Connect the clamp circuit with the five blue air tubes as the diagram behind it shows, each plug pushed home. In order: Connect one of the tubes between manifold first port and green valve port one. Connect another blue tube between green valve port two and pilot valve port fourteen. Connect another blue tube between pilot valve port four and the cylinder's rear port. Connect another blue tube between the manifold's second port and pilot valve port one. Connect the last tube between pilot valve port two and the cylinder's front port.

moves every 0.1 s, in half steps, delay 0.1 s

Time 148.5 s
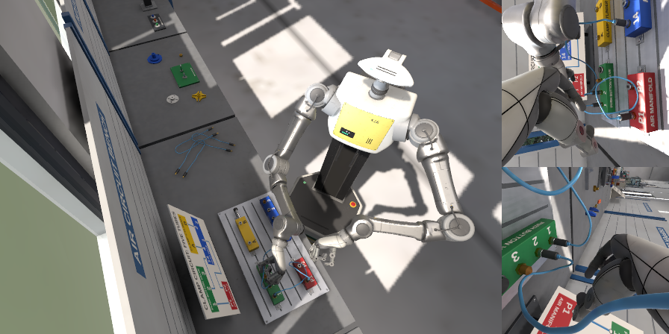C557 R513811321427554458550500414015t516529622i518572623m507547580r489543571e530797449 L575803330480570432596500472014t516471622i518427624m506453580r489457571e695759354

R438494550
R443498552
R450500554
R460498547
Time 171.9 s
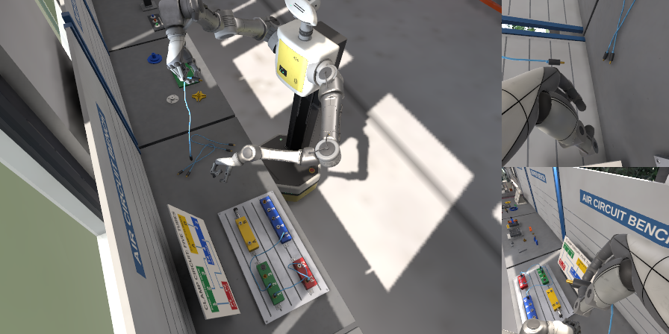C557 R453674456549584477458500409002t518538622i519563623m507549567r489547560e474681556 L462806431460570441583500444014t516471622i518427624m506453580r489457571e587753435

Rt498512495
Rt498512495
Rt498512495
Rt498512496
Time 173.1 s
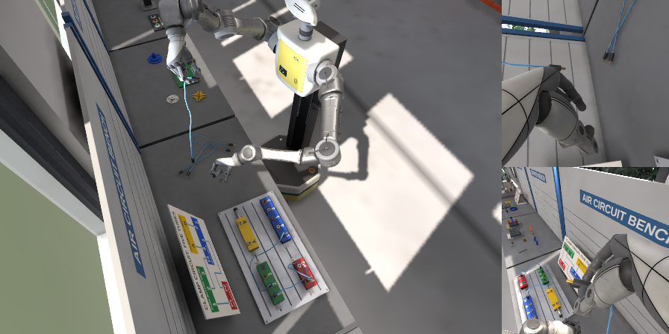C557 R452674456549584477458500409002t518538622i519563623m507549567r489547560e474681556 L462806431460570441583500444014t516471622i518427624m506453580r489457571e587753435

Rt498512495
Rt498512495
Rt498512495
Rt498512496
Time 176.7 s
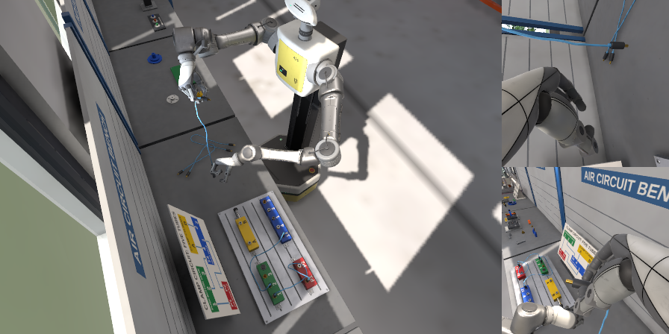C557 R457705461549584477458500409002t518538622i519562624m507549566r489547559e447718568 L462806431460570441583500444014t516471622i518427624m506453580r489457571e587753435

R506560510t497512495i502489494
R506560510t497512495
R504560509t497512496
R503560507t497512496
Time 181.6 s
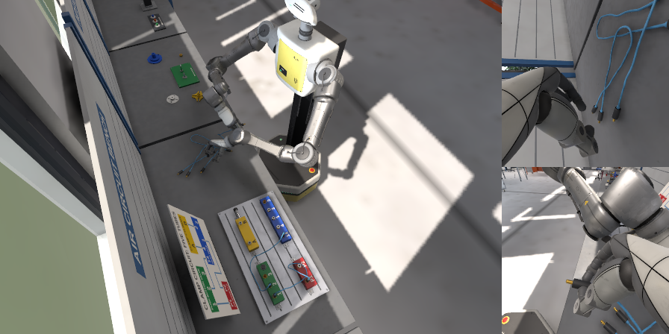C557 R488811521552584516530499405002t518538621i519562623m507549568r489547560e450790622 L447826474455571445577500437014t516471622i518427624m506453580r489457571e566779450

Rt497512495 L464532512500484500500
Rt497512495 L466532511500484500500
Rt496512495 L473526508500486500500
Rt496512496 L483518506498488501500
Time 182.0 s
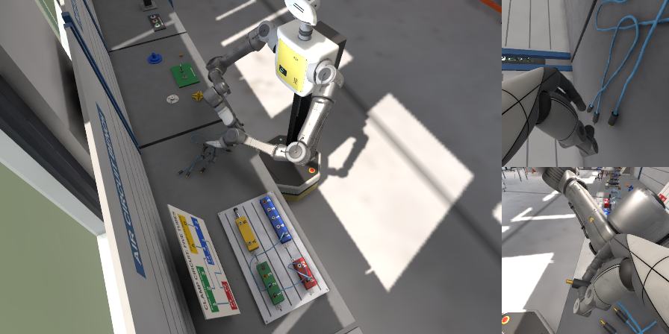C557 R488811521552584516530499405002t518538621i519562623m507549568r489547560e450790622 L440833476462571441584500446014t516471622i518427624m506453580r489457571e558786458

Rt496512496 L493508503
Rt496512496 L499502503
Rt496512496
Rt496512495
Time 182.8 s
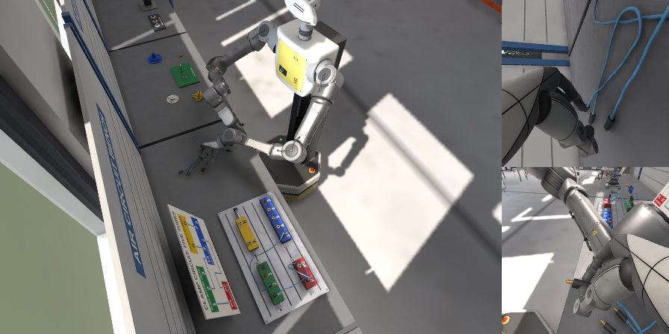C557 R488811521552584516530499405002t518538621i519562623m507549568r489547560e450790622 L438836476464571439586500449014t516471622i518427624m506453580r489457571e557788461

Rt496512496 L489540483501500502500
Rt496512496 L489542483
Rt496512495 L492538484
Rt496512495 L496532489
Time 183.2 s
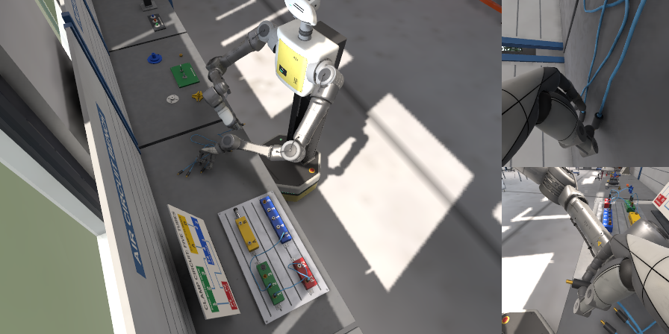C557 R488811521552584516530499405002t518537621i519562623m507549568r489547560e450790622 L435845472464571439586500449014t516471622i518427624m506453580r489457571e556792464

Rt496512495 L497524493
Rt496512496 L499516496
Rt496512496 L499508498
Rt496512496 L502504499500498500500
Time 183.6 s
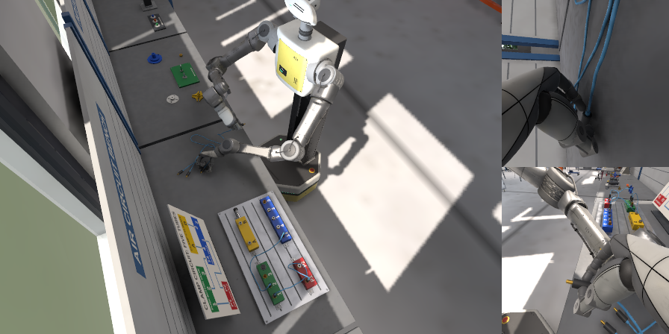C557 R488810521552584516530499405002t518537621i519562623m507549568r489547560e450790622 L434848471464571439586500449014t516471622i518428623m506453580r489457571e556793466

Rt496512496
Rt496512496 Li500500501
Rt496512495
Rt496512495 Lt500498500i500501501
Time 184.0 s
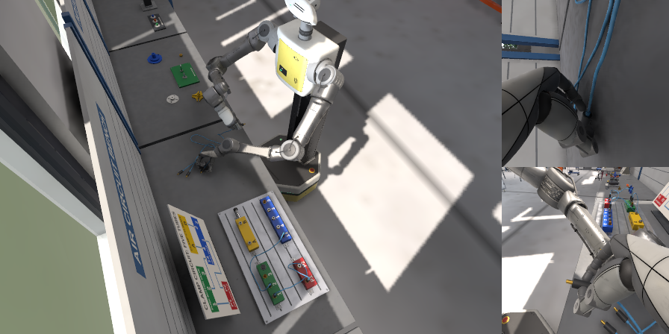C557 R488811521552584516530499405002t518537621i519562623m507549568r489547560e450790622 L434848471464571439586500450014t516471622i518428623m506453580r489457571e556794467

Rt496512495 Lt501495500i501504501
Rt496512496
Rt496512496 Lt501495500i501505500
Rt496512496 Lt501495500i501506500
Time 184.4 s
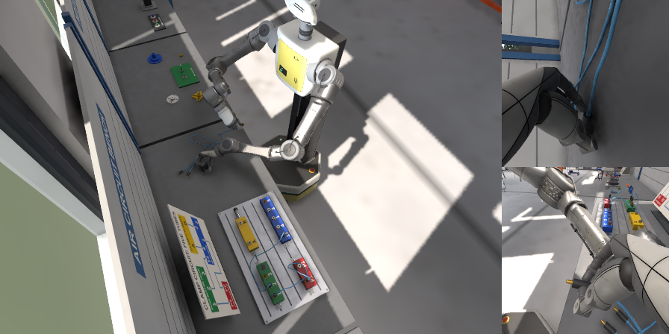C557 R488811521552584516530499405002t518537621i519562623m507549568r489547560e450790622 L434848471464571439586501450009t517466622i518430624m506453580r489457571e556794467

Rt496512496 Lt501495500
Rt496512496 Lt501495500i501506500
Rt496512495 Lt501495500i501506499
Rt496512495 Lt500498500i501506499
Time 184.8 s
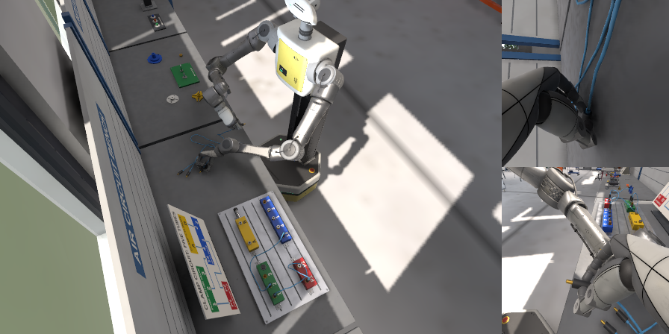C557 R488811521552584516530499405002t518537622i519562623m507549568r489547560e450790622 L434848471464571439586501450002t518461623i518432625m507453580r489457571e556794467

Rt496512495 Lt500494497i501508496m500500499r500500499
Rt496512496 Lt502484493i504518491m500500497r500500497
Rt496512496 Lt503474487i506526484m500500496
Rt496512496 Lt503473487i505526485r500500497
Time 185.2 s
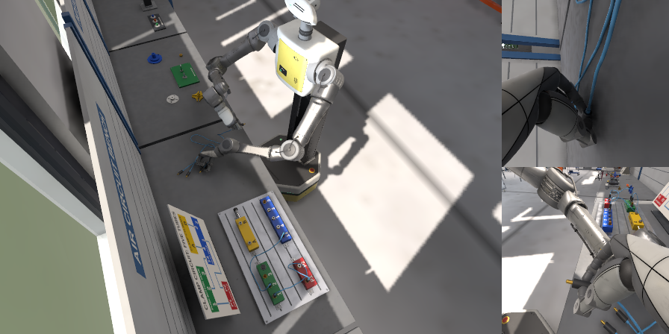C557 R488811521552584516530499405002t518537621i519562623m507549568r489547560e450790622 L434848471464571439586501450000t518459622i520434623m507453577r489457569e556794467

Rt496512496 L504504500t503474487m500500497r500500497
Rt496512496 L504498499t503473487m500500497r500500497
Rt496512495 L504484499502498499500t503473486m500500497r500500497
Rt496512495 L504466499507494497500t503473486m500500497r500499497e488472481
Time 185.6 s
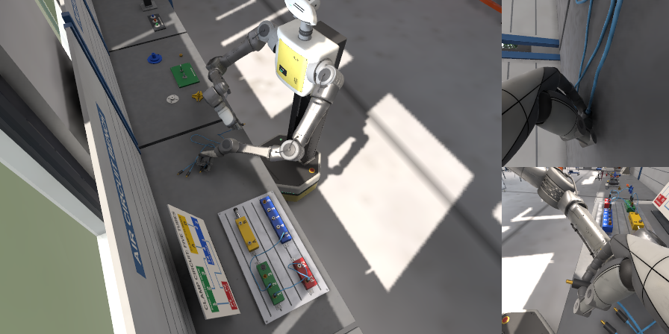C557 R488811521552584516530499405002t518537622i519562623m507549568r489547560e450790622 L434848470465571439587500450000t518460622i519435623m507453573r489457565e556793466

Rt496512495 L499444498516486492500t502478490i504521489m500500497r500499497
Rt496512496 L497432497525478488500t502484493i503516493m500500497r500499497
Rt496512496 L496428495537470484500t502481491i503518491m500500497
Rt496512496 L496430495545462483500t502478489i503521488m500499498r500499498
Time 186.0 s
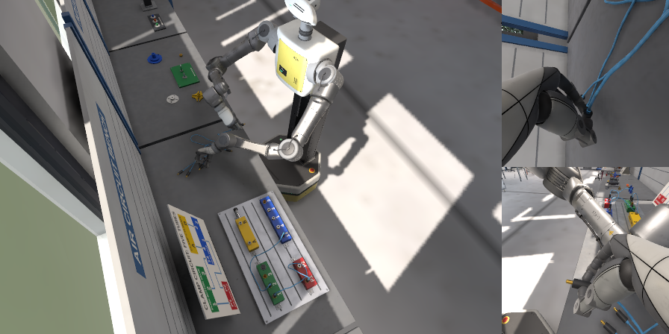C557 R488811521552584516530499405002t518537621i519562623m507549568r489547560e450790622 L434836470479583449593501463000t518460622i518435623m507453569r489455561e551783461

R500498500501500502500t496512496 L495430493550458485500t503475487i505523486r500498499
R495496498498500507500t496512496 L497432493553458488500t503473485i505525484m500498499
R484488491494502517500t496512495 L499434492555458492500t503476488i503523487
R471482486490504530500t496512495 L500434489554456496500t502480490i503520489m500499499r500500499
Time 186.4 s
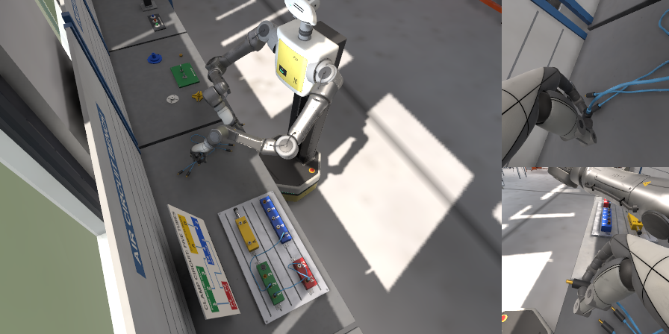C557 R486810520548587515530500405002t518537622i519562623m507549568r489547560e449789621 L434823470498598480600501493000t518459622i519435623m507451568r489453560e546776459

R453474479485506544500t496512495 L502438489555456503500t502481491i503518491
R441470474483510556500t496512496 L502438489554456507500t502486494i502513494m500500499r500499499
R433468470481510563500t496513495i503487493 L504440488553458510500t501488495i501511495
R431468466480510565500t496516494i503485492 L504442488550458513500t501487494
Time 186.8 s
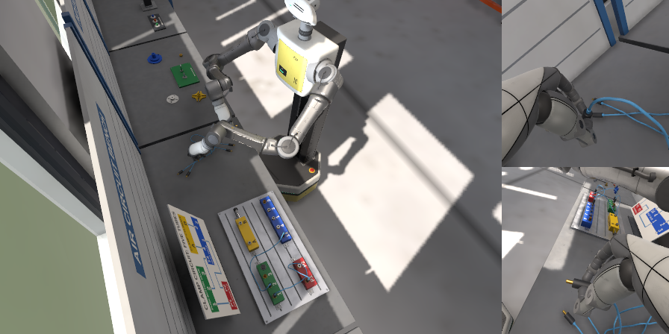C557 R473805515514599503525499403002t518537621i519562623m507549568r489547560e445783620 L434811469495598518597500524001t518460622i519435623m507451567r489453559e548776458

R431470466481510567500t497519493i503483490 L505442490550458519500t502487494m500500501r500501501e526522496
R431472466484512569500t497522491i503480488 L507444491549458522500t502486494i503513494
R431472466484512569500t498524489i504478486 L508446493544460526500t502483493i503515493
R429474465486512570500t498526488i504476484 L507452495540462525500t502480491i503518491
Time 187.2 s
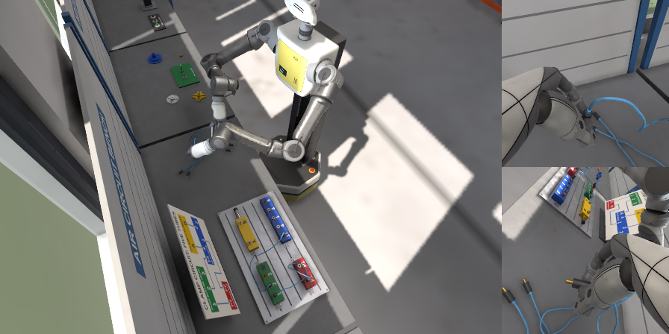C557 R456799507467594492518498402001t518538621i520562623m507549568r489547560e443780615 L433798468472584546585500552001t518460622i519435623m507451568r489454560e555783458

R429476465486512570500t498526488 L506462498532470522500t503478489i503521489
R429478465488512569500t499527487i505475483 L504472499522478517500t503475487i505523487
R436482467490512564500t499527487i504475484 L502484499511486511500t503473485i505525485
R446484471493510554500t499527487 L501492502504494505500t503478489i504520489m500500499
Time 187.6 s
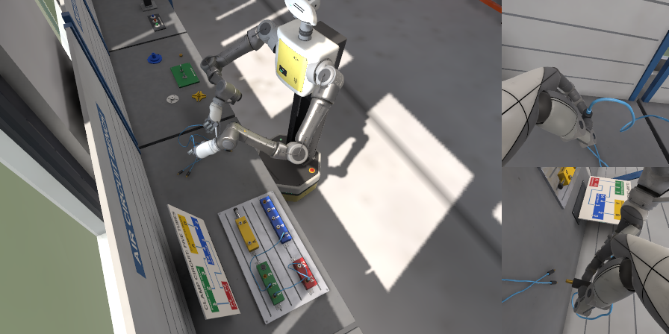C557 R439793500428568490510497401001t518538621i519562623m507549568r489547560e444780609 L433792467454571553575500566001t518460622i519435623m507451568r489454560e559790461

R460490481495506538500t499527487 Lt502483492i502515493m500500498r500499499
R477494490497504525500t499527487 Lt502487494i502511495m500500499
R489496498t498524489i504477486 L503498503t502487494
Rt497519492i503482490m500500499r500500499 Lt502487494m500500501
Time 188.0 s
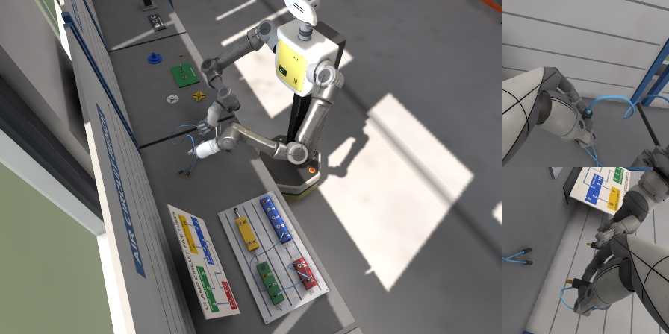C557 R433792497416553492507496400001t518538621i520562623m507549568r489547560e445780607 L433792467453571553575500567001t518460622i518435623m507451566r489453559e559791462

R501498502t496514495i502487494m500500498
Rt496512495i502488494m500500499
Rt496513496
Rt496513495m500500501
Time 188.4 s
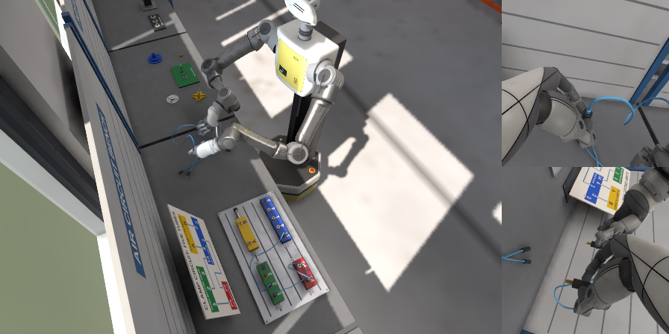C557 R433791497415553492507496400002t518538622i519562623m507549566r489547559e445781606 L433792467453571553575500566001t518460622i518435623m507451567r489453559e559791462

Rt496513495r500500501
Rt496513495
Rt496513495
Rt496513495
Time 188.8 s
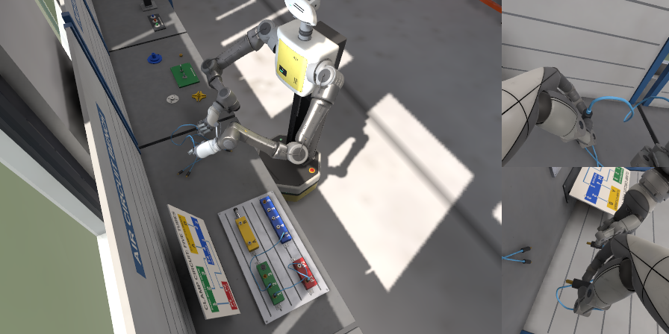C557 R433791497415553492507496400002t518538622i519562623m507549567r489547560e445781606 L433792467453571553575500566001t518460622i518435623m507451567r489453559e559791462

Rt496513495
Rt496513495
Rt496513495
Rt496513495 B501504501
Rt496513495 B504512505
Rt496513495 B507523509
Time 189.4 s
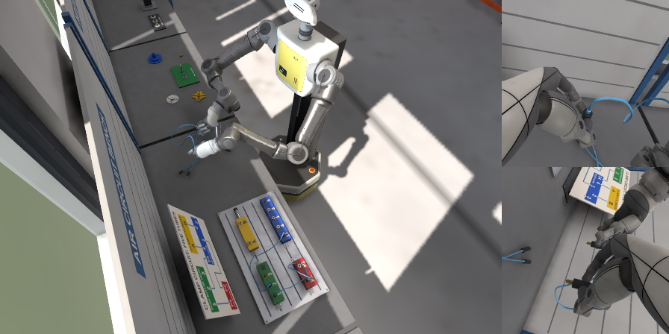C557 R433791496415553491508496400002t518538622i519562623m507549567r489547560e446781604 L434792467453571552575500567001t518460622i518435623m507451567r489453559e561791460

R505498492501500502500t496513495 B511534514
R507498491t496513495 B514544518
Rt496513495 B516552522
Rt496513495 B518559524
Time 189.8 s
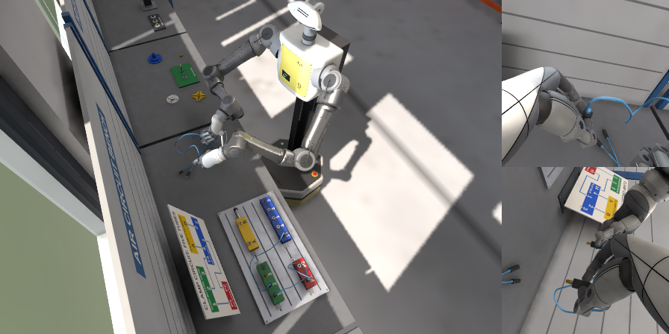C557 R442791475416552488512496401002t518538622i519562623m507549567r489547560e451781580 L444792445451571550572500570001t518460622i518435623m507451567r489453559e573791442

Rt496513495 B519564526
Rt496513495 B520566527
Rt496513495 B520566527
Rt496513495 B520565527
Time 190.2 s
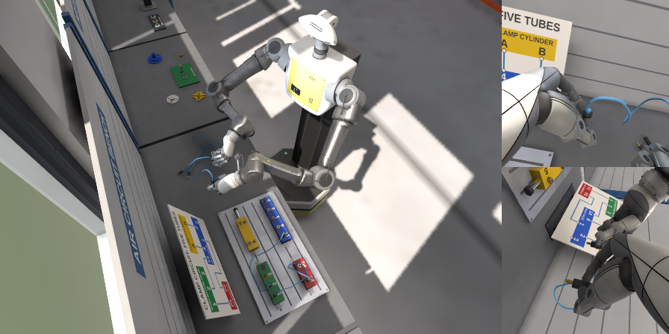C557 R461791439417552481519496402002t518538622i519562623m507549567r489547560e462781545 L465792410447571547566500575001t518460622i518435623m507451567r489453559e594791416

Rt496513495 B519562525
Rt496513495 B517556523
Rt496513495 L500496506500500500500 B515548520
Rt496513495 L498496507 B512540517
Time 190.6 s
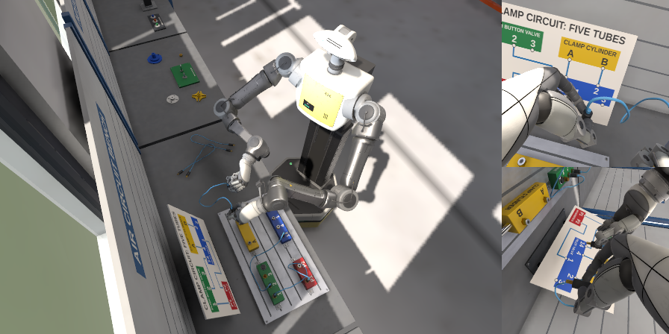C557 R481791406418552476526496404002t518538622i519562623m507549567r489547560e474781514 L488792377444571543561500579001t518460622i518435623m507451567r489453559e614791394

R497498508t496513495 B509530512
Rt496513495 Lt502486494i502510496r500501501 B506518508
Rt496513495
Rt496513495
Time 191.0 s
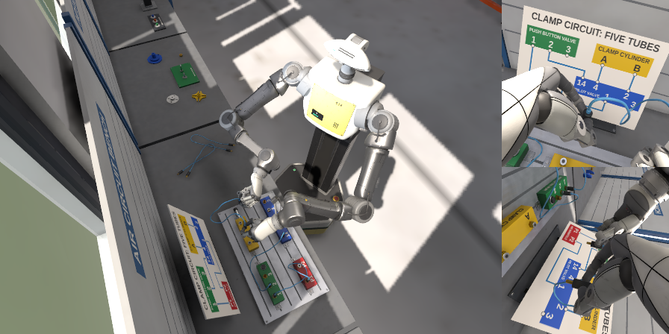C557 R491791392419552473529496404002t518538622i519562623m507549567r489547560e478781503 L498792363442570541558500581001t518460622i519435623m507451567r489453560e622791386

Rt496513495
Rt495513495
Rt495513495
Rt495513495
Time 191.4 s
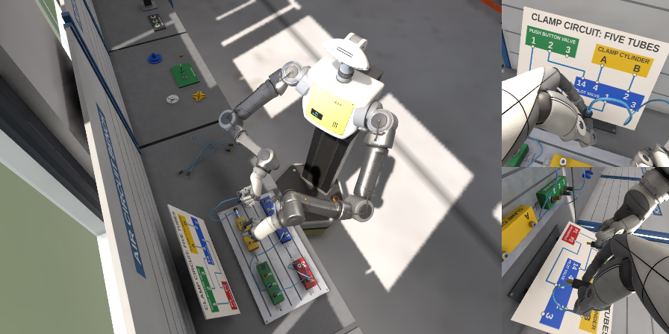C557 R490791394419552473529496404002t518538622i519562623m507549567r489547560e478781503 L497792365442571541558500581001t518460622i519434624m507451567r489454560e622791387

Rt495513495
Rt495513495
Rt495513495
Rt495513495
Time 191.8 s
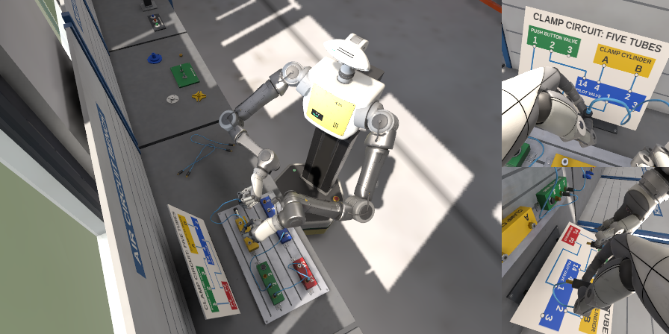C557 R490791393419552473529496404002t518538622i519562623m507549567r489547560e478781503 L498792364442571541558500581001t518460622i519434624m507451567r489454560e622791387

Rt495513495
Rt495513495
Rt495513495
Rt495513495
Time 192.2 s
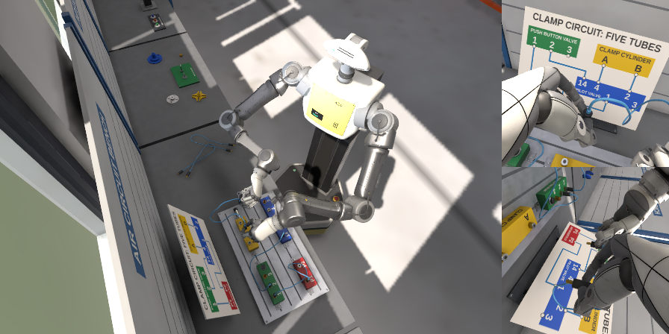C557 R490791393419552473529496404002t518538622i519562623m507549567r489547560e478781503 L498792364442571541558500581001t518460622i519434624m507451567r489454560e622791387

Rt495513495
Rt495513495
Rt495513495
Rt495513495 L503504501500502500500
Rt495513495 L506516500500504500500
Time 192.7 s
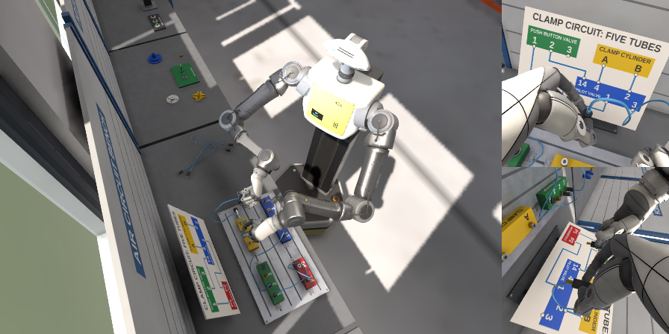C557 R490791393419552473529496404002t518538622i519562623m507549567r489547560e478781503 L498792364442571541558500581001t518460622i519434624m507451567r489454560e622791387

Rt495513495 L509538496502510499500
Rt495513495 L512566493503516501500
Rt495513495 L516588492503520501500
Rt495513495 L518604491503524501500t502485493i501512495
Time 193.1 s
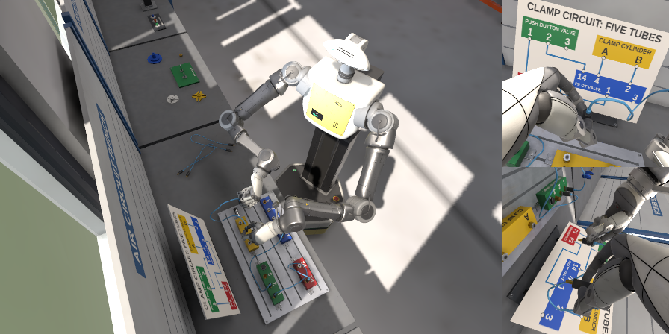C557 R490791393419552473529496404002t518538622i519562623m507549567r489547560e478781503 L499802363446570547565499576001t518460622i519434624m507451567r489454560e625792387

Rt495513495 L516604492504522499500t503482492i502515494
Rt495513495 L510588494502516499500t503480490i503517492
Rt495513495 L506564498500510500500t503477488i504520490
Rt495513495 L503538501500504500500t504475486i505522488
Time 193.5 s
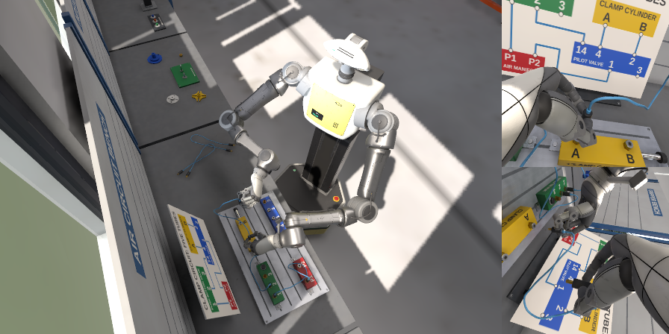C557 R490791393419552473529496404002t518538622i519562623m507549567r489547560e478781503 L502822362454569555575498566001t518460622i518435624m507451567r489454560e626793388

Rt495513495 L503518503t504472485i505524486
Rt495513495 Lt504474486i505523487
Rt495513495 Lt503479489i503518491r500499499
Rt495513495 Lt502484493i502513495m500500499
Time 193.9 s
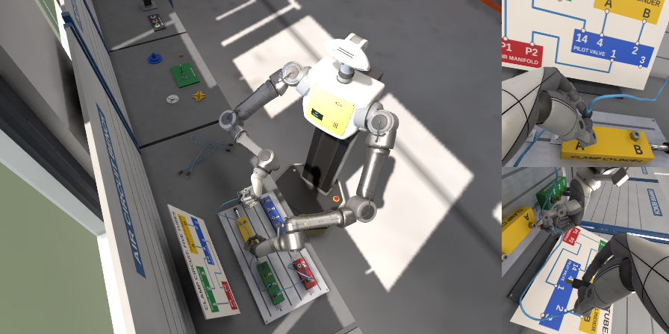C557 R490791393419552473529496404002t518538622i519562623m507549567r489547560e478781503 L503826362454569556576497565001t518459622i518435624m507451567r489454560e626794388

Rt495513495 Lt502487494i502510496
Rt495513495
Rt495513495 Lm500500501
Rt495513495 L501502502
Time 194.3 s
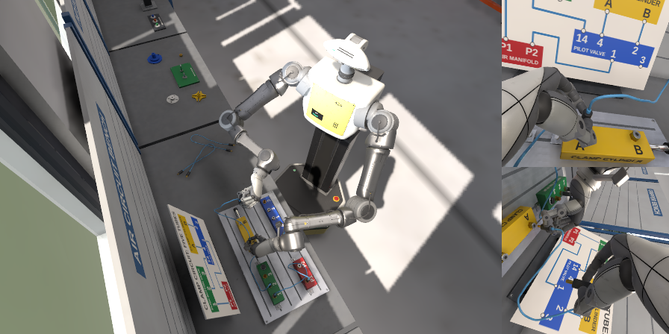C557 R490791393419552473529496404002t518538622i519562623m507549567r489547560e478781503 L503826362454569556576497565001t518460622i519434624m507451566r489453559e626794388

Rt495513495 L499506503503500501500
Rt495513495 L499510503
Rt495513495 L501510502503500501500
Rt495513495 L501510502
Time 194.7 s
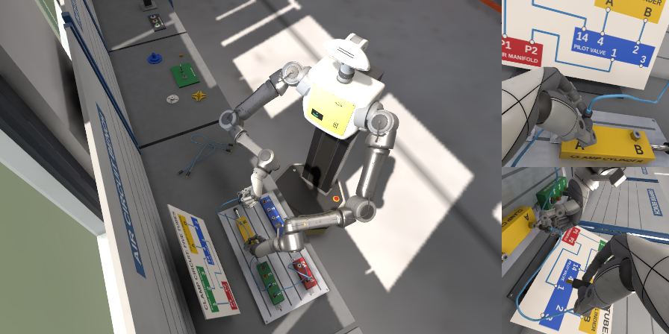C557 R490791393419552473529496404002t518538622i519562623m507549567r489547560e478781503 L502828362454568557576497565001t518460622i519434624m507451567r489453559e625794389

Rt495513495 L501508502
Rt495513495 L501510502
Rt495513495 L503514503t502485493i502512495r500501501
Rt495513495 L501516504t503482492i503515494
